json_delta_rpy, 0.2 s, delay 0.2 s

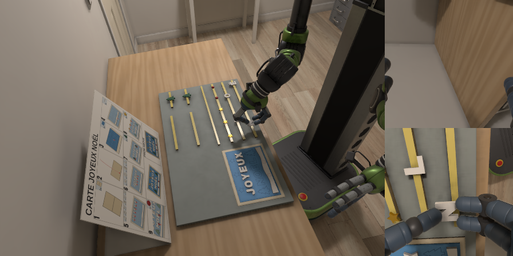R 440 -20 47, 2 -1 -100, -95 31 -2, 14, tips 0 -16 129, 12 15 131, -12 15 131. L 492 370 144, 94 -5 -34, -34 2 -94, 126, tips 0 75 145, 12 -74 147, -12 -74 147. Base. Camera 869 469 776, -25 -61 -76, -88 47 -9

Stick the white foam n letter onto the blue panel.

{"right": {"position": {"x": 19.4, "y": 37.2, "z": -0.5}, "rotation": {"roll": 0.3, "pitch": -0.3, "yaw": -0.5}, "grip": 0.00}}
